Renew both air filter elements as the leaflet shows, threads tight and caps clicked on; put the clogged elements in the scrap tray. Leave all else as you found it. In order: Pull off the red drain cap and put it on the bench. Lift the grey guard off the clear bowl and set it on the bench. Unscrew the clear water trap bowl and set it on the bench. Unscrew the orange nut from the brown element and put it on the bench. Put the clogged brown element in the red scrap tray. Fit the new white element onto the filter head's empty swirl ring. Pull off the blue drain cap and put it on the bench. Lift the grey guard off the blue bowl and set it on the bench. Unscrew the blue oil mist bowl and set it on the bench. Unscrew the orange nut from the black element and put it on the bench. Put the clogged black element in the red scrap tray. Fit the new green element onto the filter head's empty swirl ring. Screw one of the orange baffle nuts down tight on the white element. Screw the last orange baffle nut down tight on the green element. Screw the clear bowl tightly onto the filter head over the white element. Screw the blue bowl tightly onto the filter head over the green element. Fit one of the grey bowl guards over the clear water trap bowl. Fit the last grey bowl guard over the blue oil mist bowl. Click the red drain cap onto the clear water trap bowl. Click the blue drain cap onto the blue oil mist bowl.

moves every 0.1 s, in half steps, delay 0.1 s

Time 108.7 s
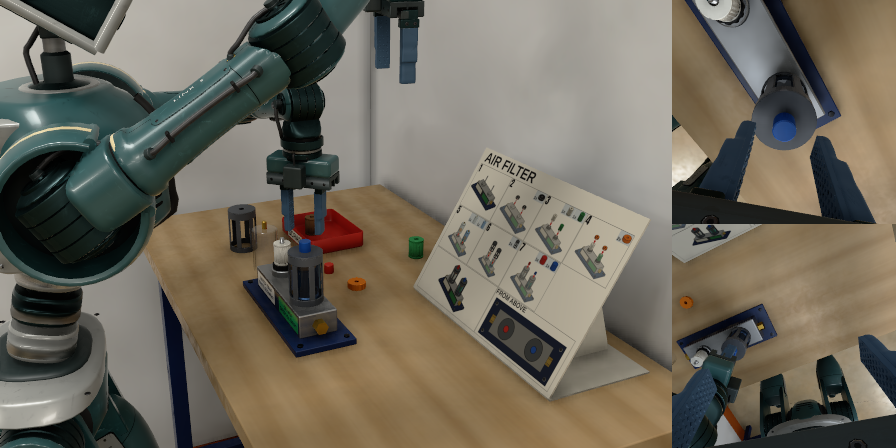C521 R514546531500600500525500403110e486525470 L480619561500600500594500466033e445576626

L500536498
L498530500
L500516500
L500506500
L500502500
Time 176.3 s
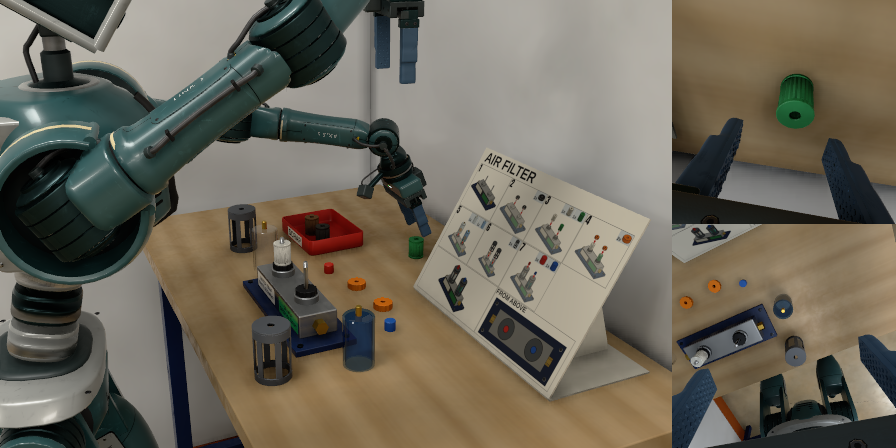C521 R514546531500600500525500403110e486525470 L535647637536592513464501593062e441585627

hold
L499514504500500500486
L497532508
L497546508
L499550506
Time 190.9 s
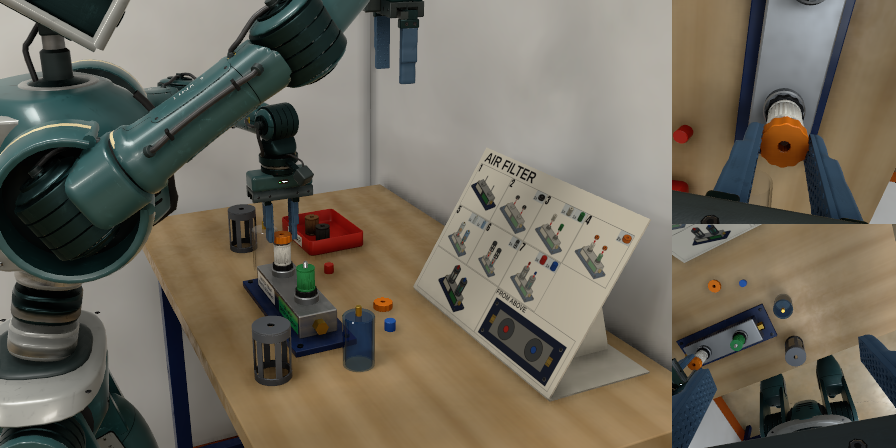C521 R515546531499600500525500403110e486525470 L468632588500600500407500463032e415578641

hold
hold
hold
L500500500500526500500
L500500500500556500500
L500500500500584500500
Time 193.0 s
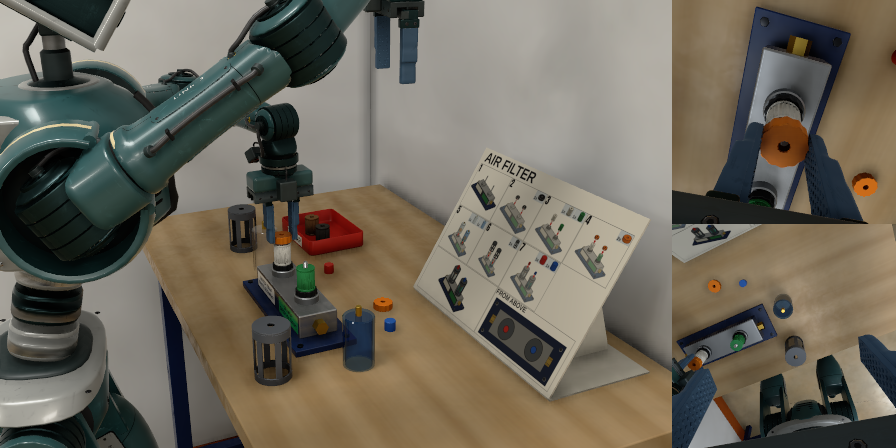C521 R514546530499600500525500403110e486525470 L468632588500600500599500513032e415576642

L500500502500614500500
L500502502500614500500e502490500
L500502502500614500500
L502502502500612500500
L502502502500612500500
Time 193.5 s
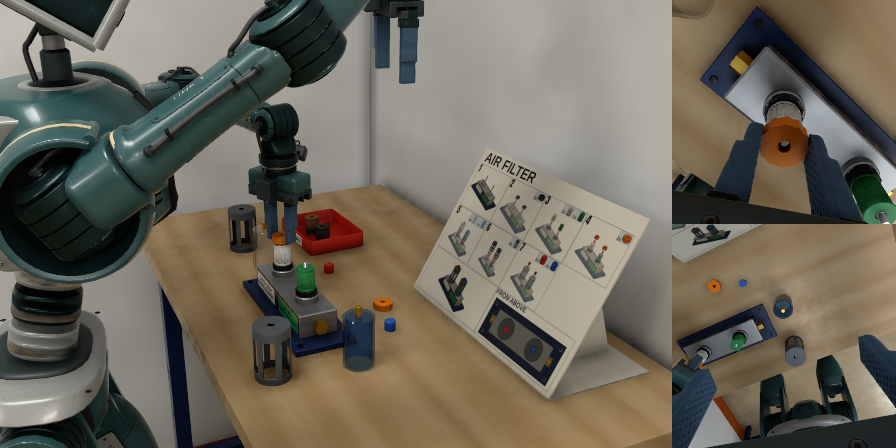C521 R514546530500600500525500403110e486525470 L468632588500600500566500425032e415575642

L502502502500614500500
L502502502500614500500
L502502500500610500500
L502502500500592500500
L502502500500564500514e500492502
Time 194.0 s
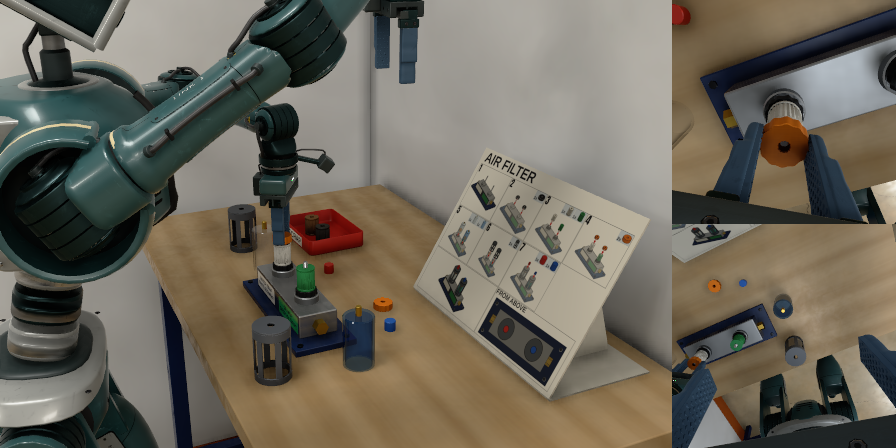C521 R514546531500600500525500403110e486525470 L467632588500600500468500405032e415575642

L502502500500510500512
L502502500500458500500
L502502500500418500500
L502500500500394500500
L500500500500384500500
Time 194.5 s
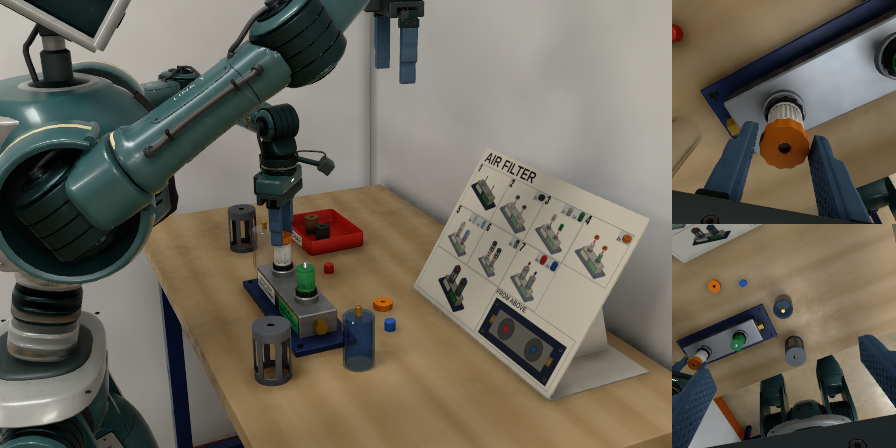C521 R514546531499600500525500403110e486525470 L468632588500600500492500400044e415575642

L500500500500384500500
L500500500500384500500
L500500500500384500500e500496500
L500500500500384500500
L500500500500384500500
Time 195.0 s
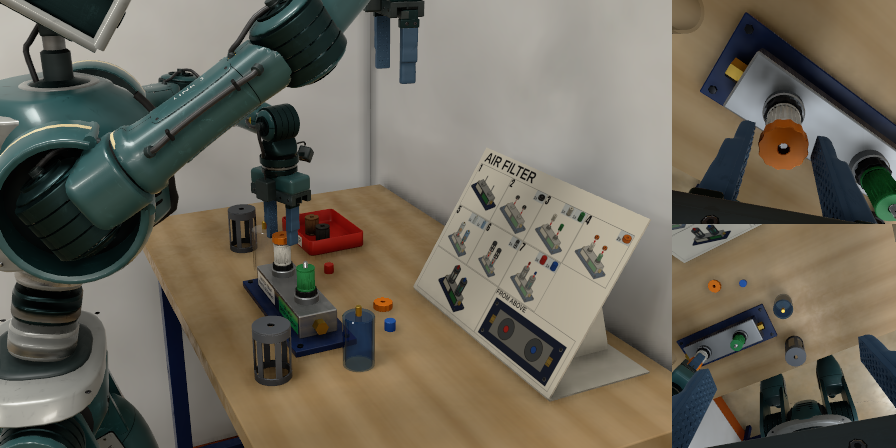C521 R514546531500600500525500403110e486525470 L468632588500600500586500448044e415575642

L500500498500384500500
L500500500500384500500
L500500500500386500500
L500500500500384500500e500498500
L500500500502384500500
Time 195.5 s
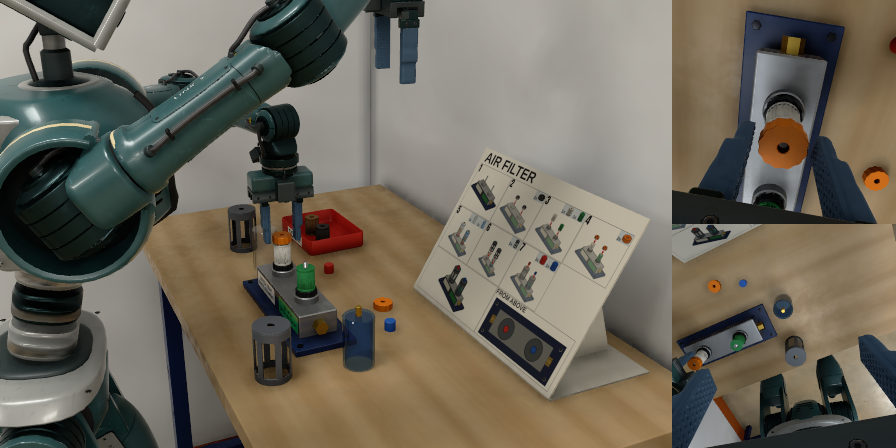C521 R514546531499600500525500403110e486525470 L468632588500600500585501553044e415576642

L500500500502384500500
L500500500500386500500
L500500500500386500500
L500500500500384500500
L500500500500388500500e496498503
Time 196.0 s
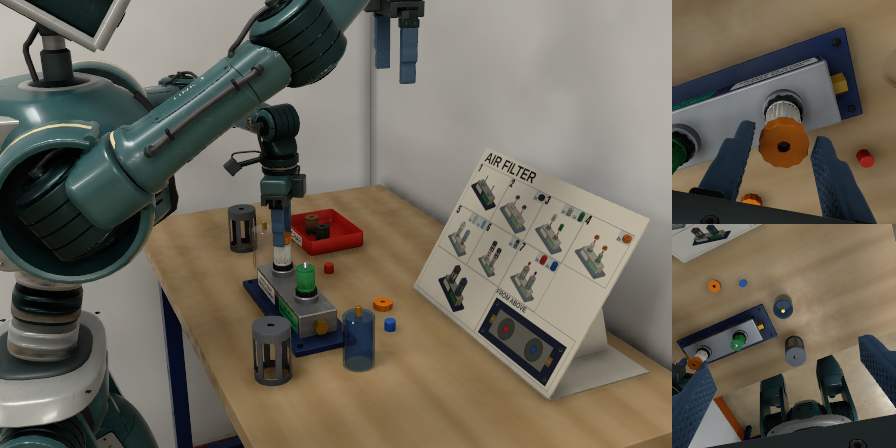C521 R514546531499600500525500403110e486525470 L468632588500600500480500598044e415578641

L500500500500406500500
L500500500500434500460
L500500500500490500460
L500500500500542500460
L500500500500582500464
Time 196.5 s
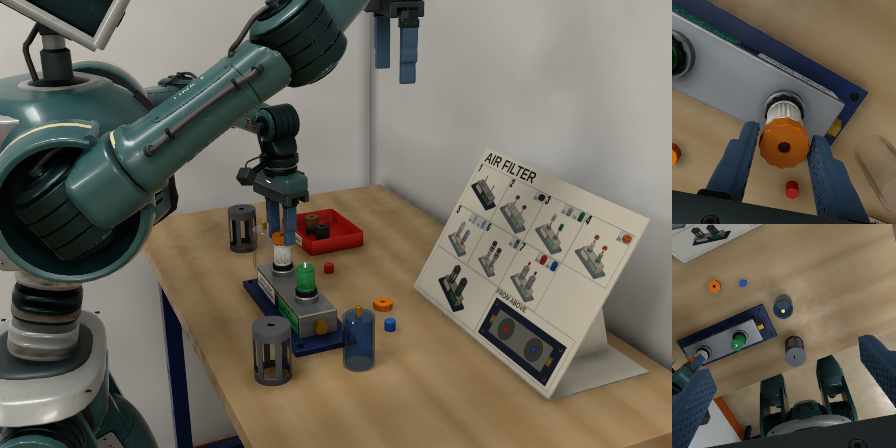C521 R514546531499600500525500403110e486525470 L468632588500600500444500583035e415578641

L500500500500606500500
L500500500500614500500e500490502
L500500500500616500500
L500500500500616500500
L500500500500616500500
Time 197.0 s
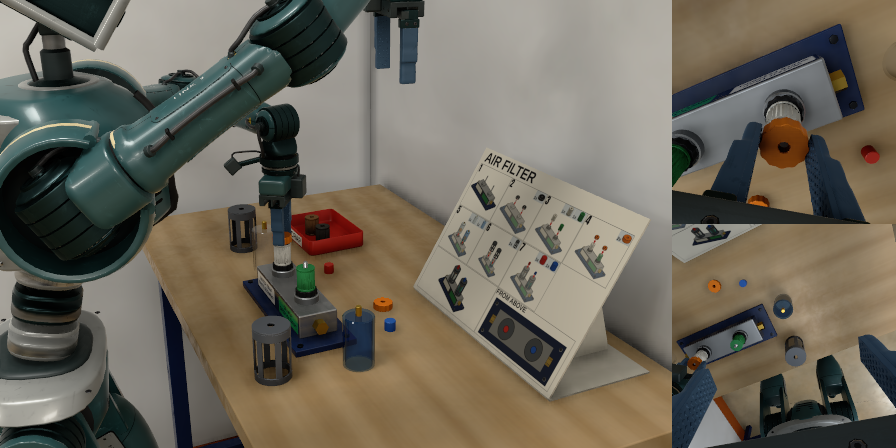C521 R514546530499600500525500403110e486525470 L468632588499600500541500591034e415577641

L500500500500614500500
L500500500500614500500
L500500500500616500500
L500500500500616500500e498492502
L500500500500616500500
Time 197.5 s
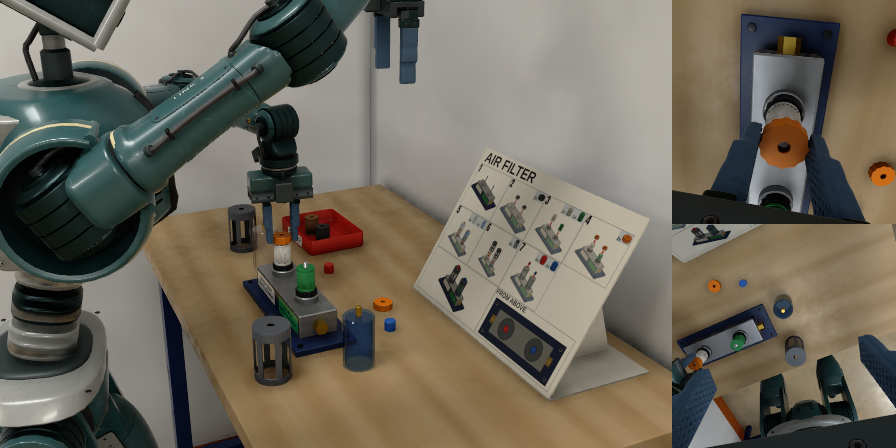C521 R514546531500600500525500403110e486525470 L468632588500600500600500495034e415576642

L500500500500616500500
L500500500500616500500
L500500500500616500500
L502500500500616500500
L502500500500616502500e502494502
